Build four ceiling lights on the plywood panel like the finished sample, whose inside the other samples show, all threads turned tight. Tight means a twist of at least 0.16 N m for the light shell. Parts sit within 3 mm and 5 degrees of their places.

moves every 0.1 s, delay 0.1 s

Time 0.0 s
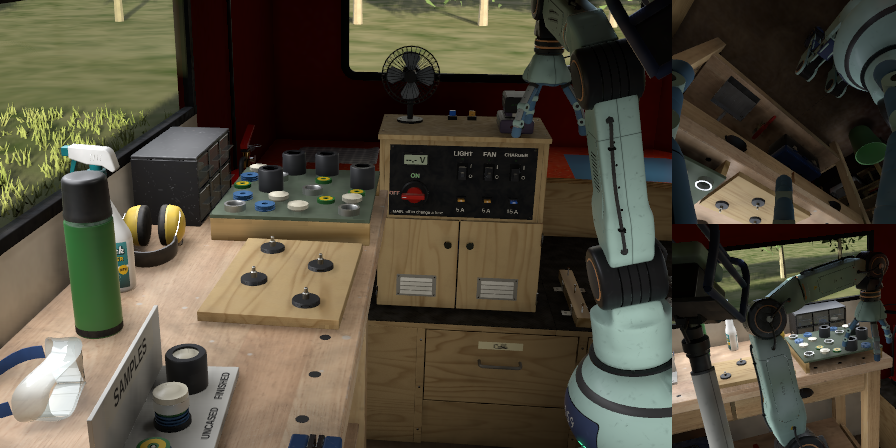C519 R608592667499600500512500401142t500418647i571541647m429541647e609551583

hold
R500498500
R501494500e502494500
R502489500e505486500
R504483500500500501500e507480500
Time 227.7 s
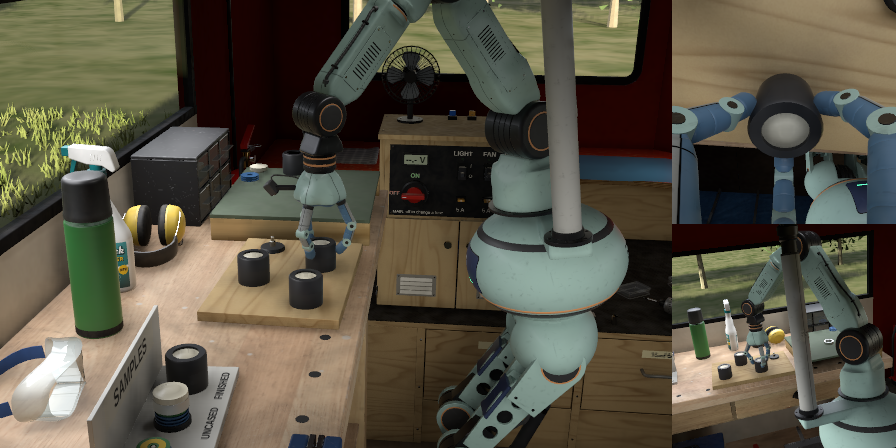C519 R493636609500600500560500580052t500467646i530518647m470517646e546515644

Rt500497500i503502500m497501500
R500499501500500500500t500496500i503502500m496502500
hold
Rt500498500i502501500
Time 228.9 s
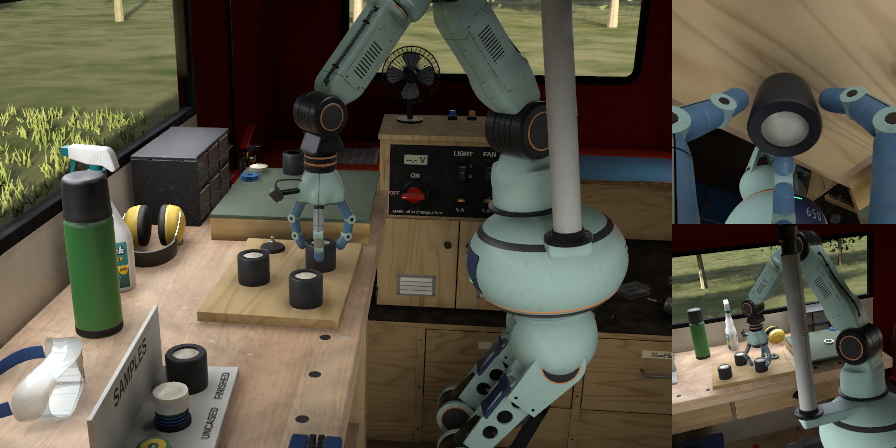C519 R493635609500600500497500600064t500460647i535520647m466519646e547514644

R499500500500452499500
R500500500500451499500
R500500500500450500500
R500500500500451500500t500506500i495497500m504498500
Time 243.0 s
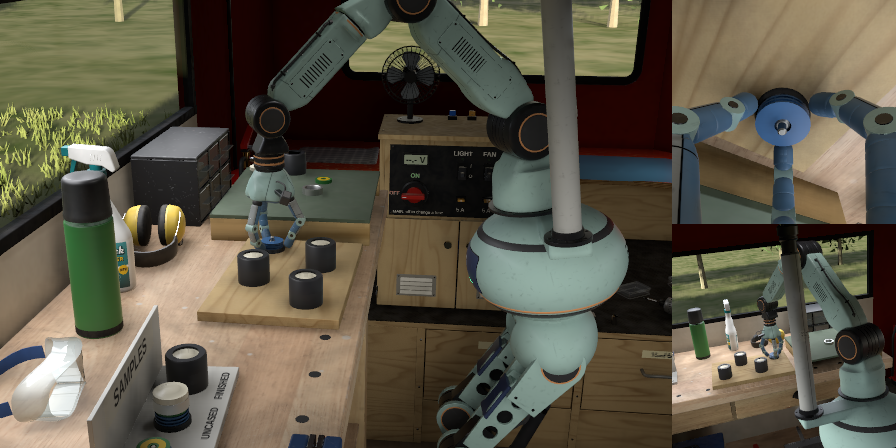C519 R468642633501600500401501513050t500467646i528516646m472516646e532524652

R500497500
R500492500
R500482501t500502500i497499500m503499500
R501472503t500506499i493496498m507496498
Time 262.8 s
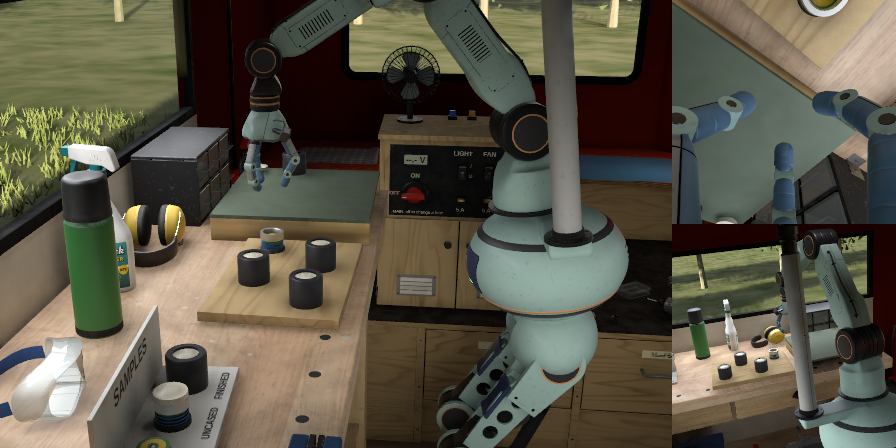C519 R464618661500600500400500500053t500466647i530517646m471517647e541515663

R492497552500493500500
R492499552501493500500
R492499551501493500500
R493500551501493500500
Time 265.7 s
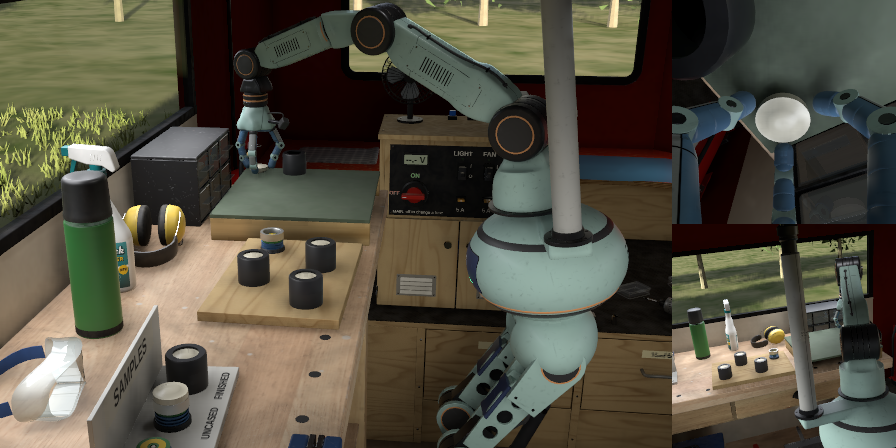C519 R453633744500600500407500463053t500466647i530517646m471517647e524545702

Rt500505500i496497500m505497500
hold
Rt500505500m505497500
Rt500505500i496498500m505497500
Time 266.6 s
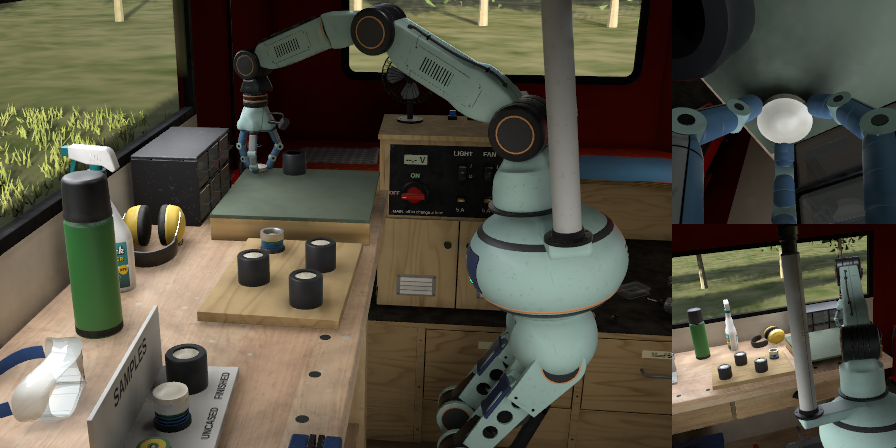C519 R453633744500600500407500463041t500472647i525515647m476514647e524545702

R500495500t500507498i491495497m509494497
R501488498t500506498i493496497m508495497
R502479492
R502473483
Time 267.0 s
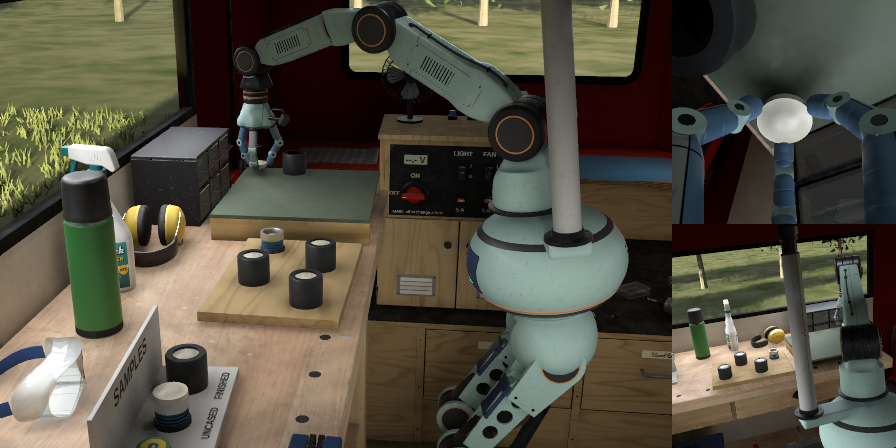C519 R453629743500600500407500463040t500472647i525514646m476514647e525544702

R504474468i492495498
R506478455500500500500t500508497i491495497m510494496
R508483448i490494497m511494496
R508489447t500509497i489494496m511493496
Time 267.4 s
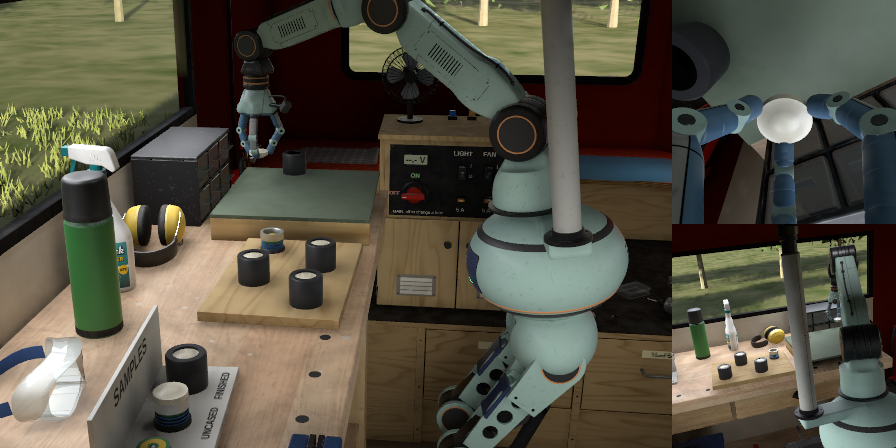C519 R455619728500600500407500463040t500472647i525514646m477514647e529533694

R508493447i489493496
R508495447
R508496446
R507497446t500508497i490494496m510494496
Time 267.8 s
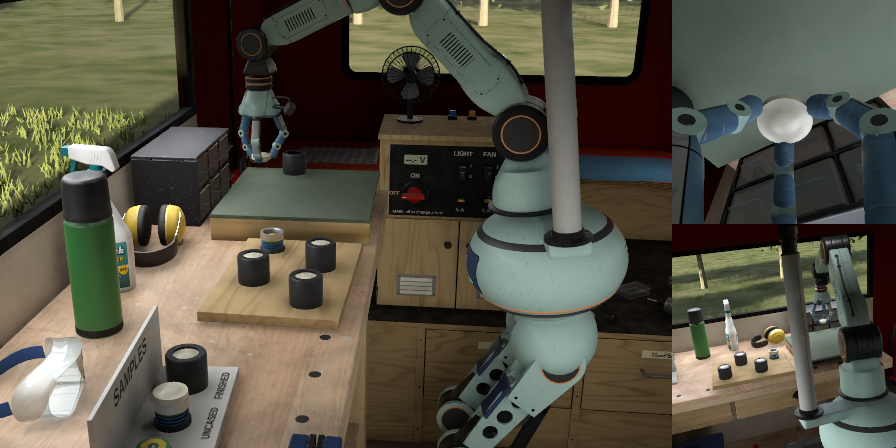C519 R458616707500600500407500463040t500473646i525514646m477514647e535522682

R508499446i489494496m511493496
R508500446t500507497i491494496m509494496
R508501445t500508497i490494496m511494496
R508501445t500509497
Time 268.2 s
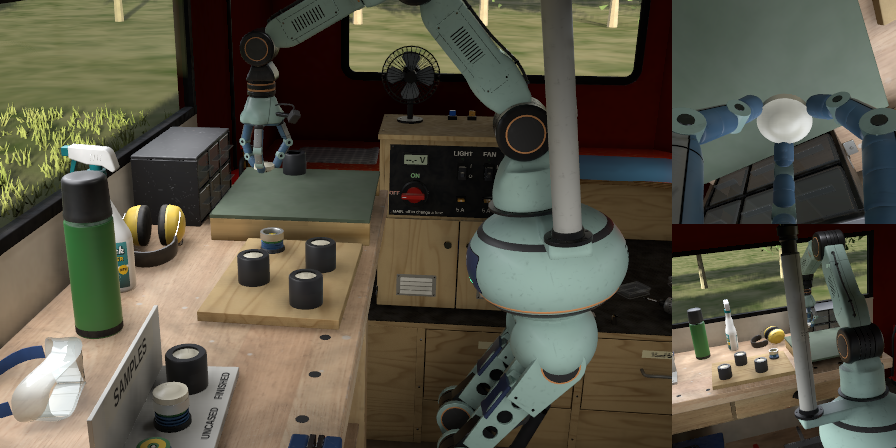C519 R461616683500600500407500463040t500472646i525514646m477513647e539517672

R507502446
R508504446
R508506446
R508508448
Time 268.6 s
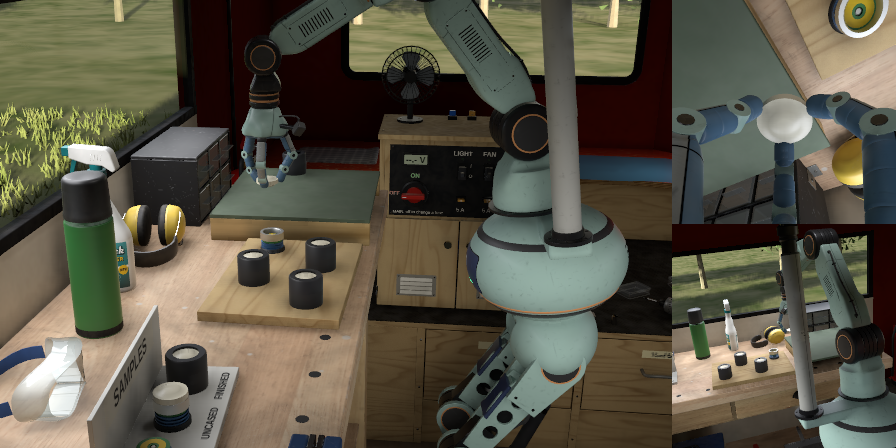C519 R465617656500600500407501463040t500472646i525514646m477514647e542515664

R507513451
R506517455
R504519469
R503519482
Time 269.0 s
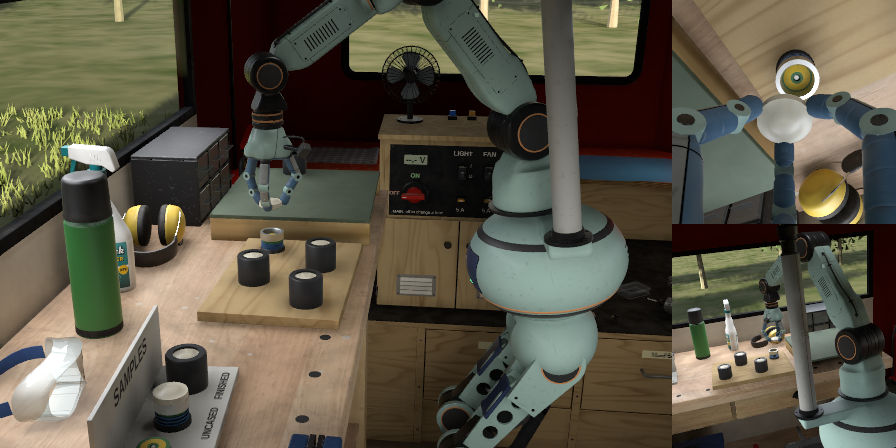C519 R468623636501600500407501463040t500472646i525514646m477514647e540516655

R501515492
R501510498
R500505500500500501500
hold
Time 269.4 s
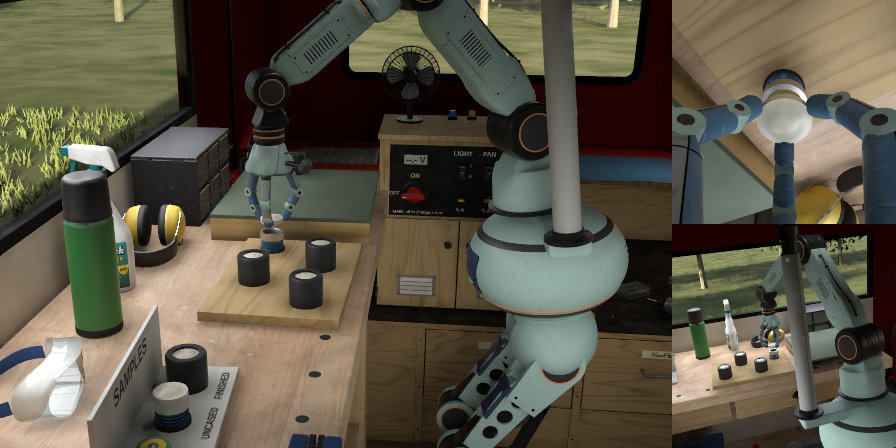C519 R469629633501600500407501463040t500472646i525514646m477514647e538519653

hold
hold
R500503501
R500506501i489493496m511493496
R500507501
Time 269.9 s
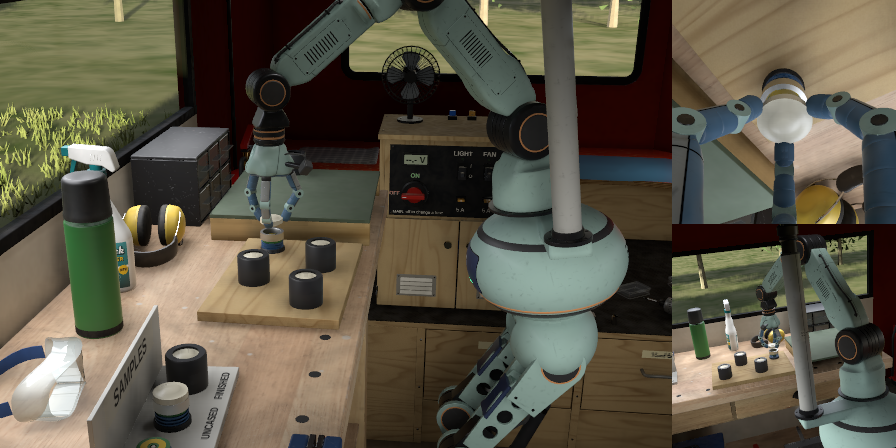C519 R468629633500600500407500463040t500472646i525514646m477514647e538519653

R500507500
R500507500
R500506500
R500505500
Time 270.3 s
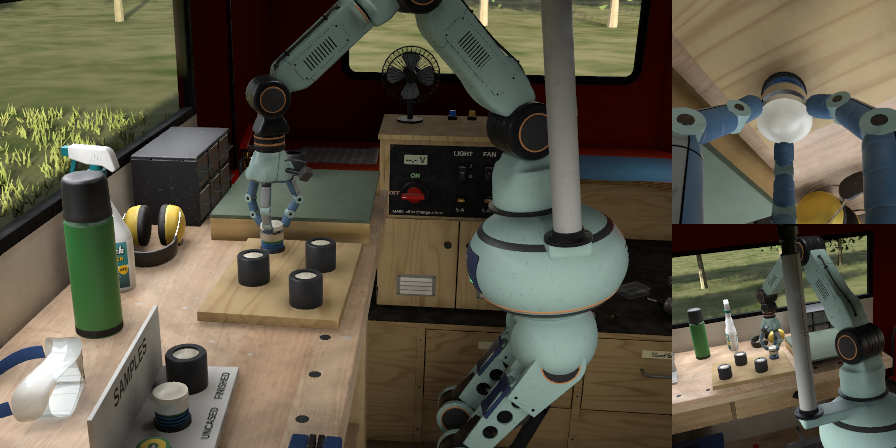C519 R468633633500600500407500463040t500472646i525514646m477513647e537520653

R500505500
hold
hold
Rt500507498i492495497m508495497
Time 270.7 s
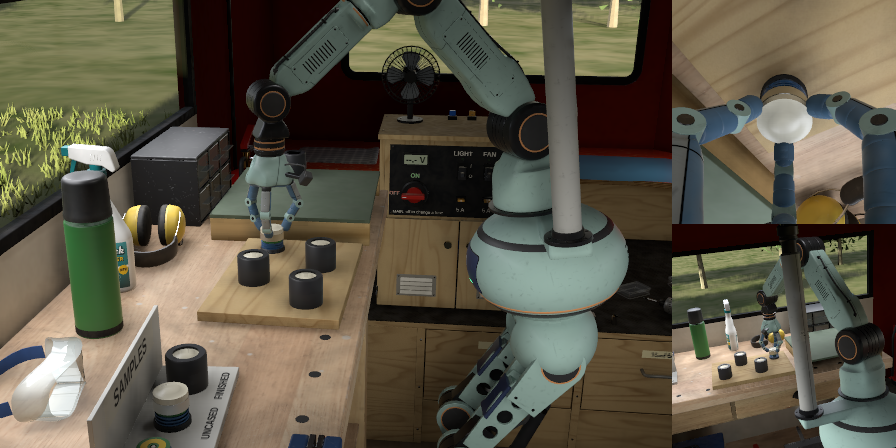C519 R468634633500600500407500463041t500472646i525514646m476514647e536521652

Rt500502499i497498499m503498499
Rt500499500i501500500m499501500
Rt500497500i503502500m497502500
Rt500495500i504502500m496502500
R500501500t500494500i505503500m494503500
Rt500496500i502502500m496502500
Rt500499500i501501500
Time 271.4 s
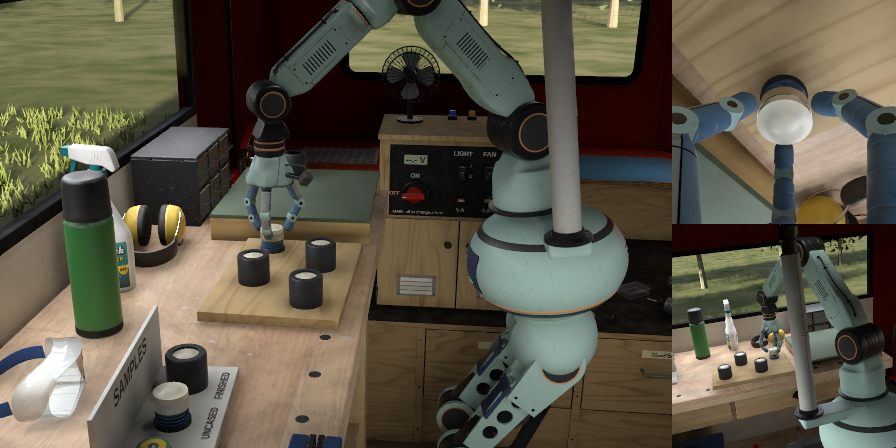C519 R468634633500600500407500463052t500466646i530517646m471516647e536521652

R500499500
R500494500
R500488501t500494500i505503500m495503500
R500479504500499500500m494503500
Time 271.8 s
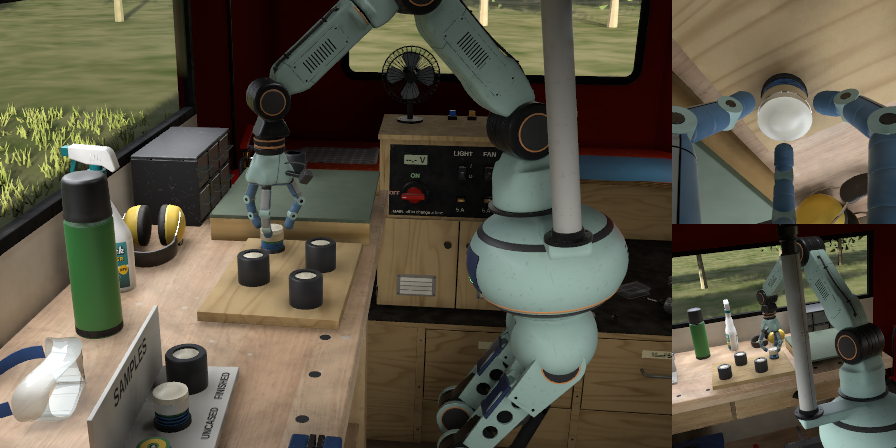C519 R468633633500600500407500463054t500466646i530517646m470517647e536520653

R501472511500497500500
R502472527500492500500t500498500
R503477542500488499500
R503483551500486499500
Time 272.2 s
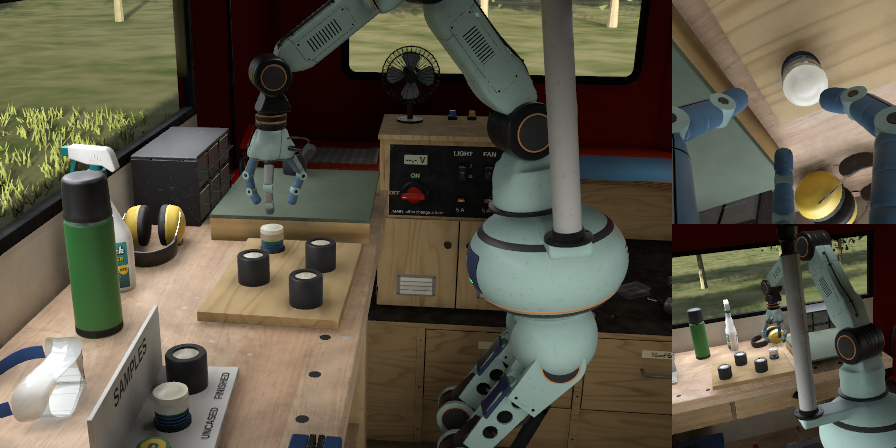C519 R469622641500600500411500455065t500460646i535520646m465520647e541516656

R502489554500485500500
R502493553500485500500
R503495554501485499500
R503497556501484499500
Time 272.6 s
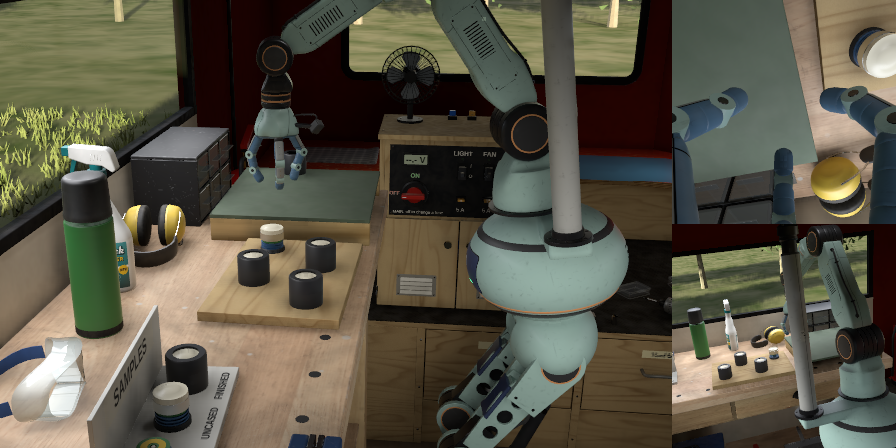C519 R470617665500600499423499436066t500459646i535520646m464520647e546512665

R503498554501485500500
R503499554501485500500
R503500554501484500500
R503501554501484500500
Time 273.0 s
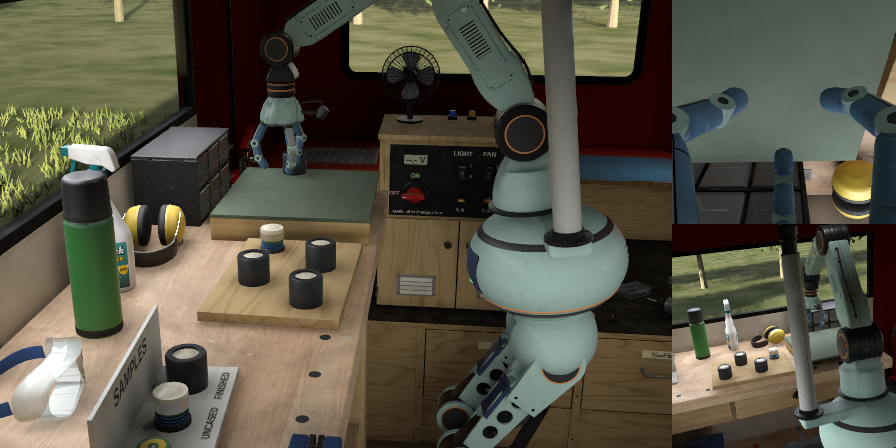C519 R472616689500600499440500420066t500459646i535520646m464520647e547512673

R503500554501485500500
R503500554500485500500
R503501554500485500500
R503501555501484500500
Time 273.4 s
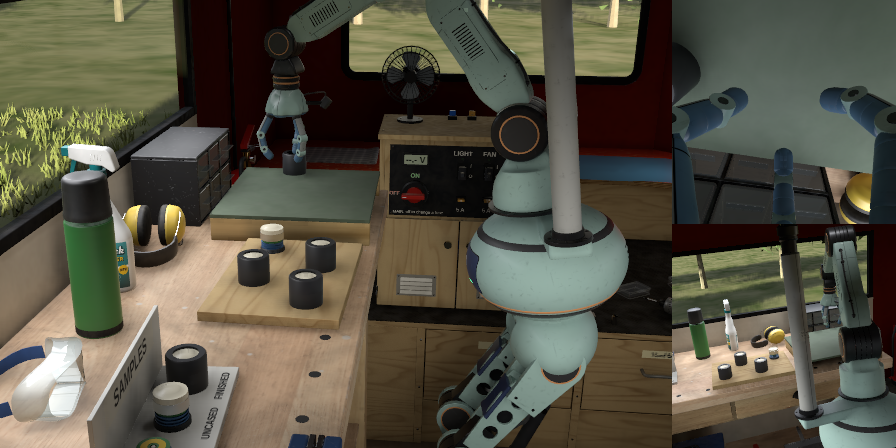C519 R474616712500600499461499408066t500459646i535520646m464520647e545514681

R503501554501485500500
R503501547501487500500
R502502538501489500500
R502503529501491500500
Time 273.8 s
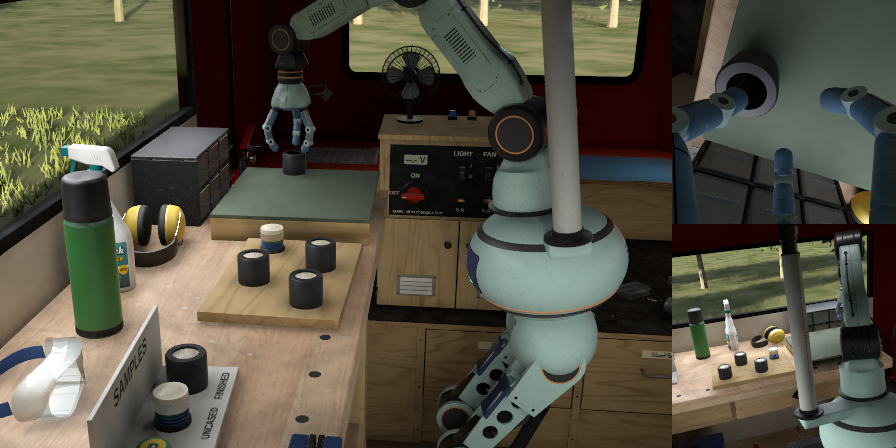C519 R475617734500600499481499402066t500459646i535520646m464520647e543519691

R501504519501494500500
R500505509
R500506503
hold
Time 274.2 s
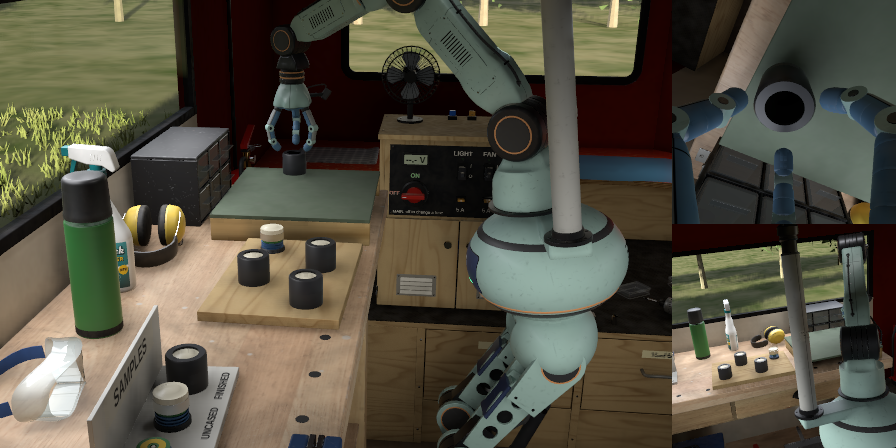C519 R475619741500600500489500401066t500459646i535520646m464520647e541522696

hold
hold
R500504499
R500508499
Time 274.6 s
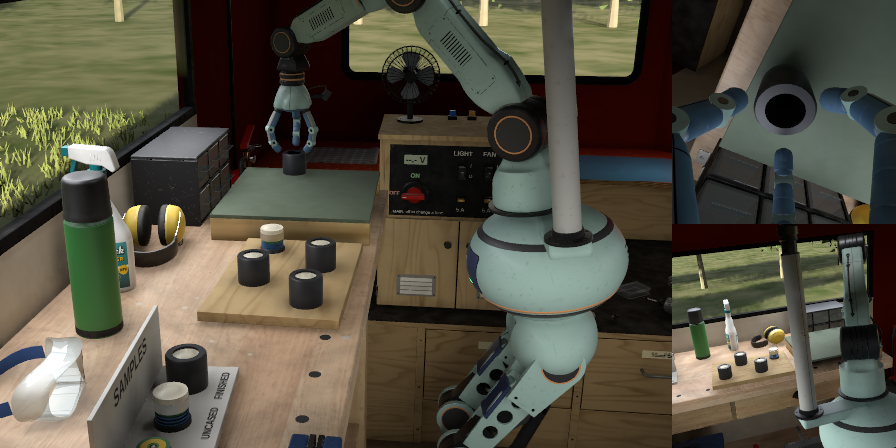C519 R475619741500600500489500401066t500459646i535520646m464520647e541522696

R500513499
R500515500
R500512500
R501507500
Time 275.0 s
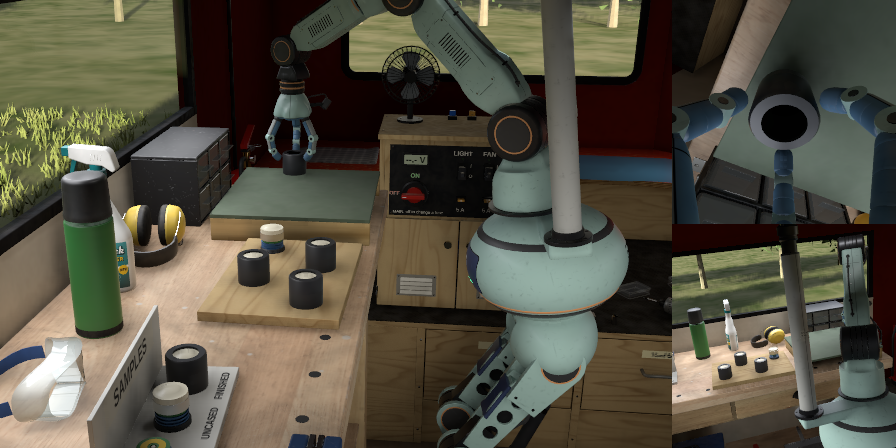C519 R475625741500600500488500401066t500459646i535520646m464520647e539524697

R500503500
R500501500
hold
Rt500505500i496498500m505498500
hold
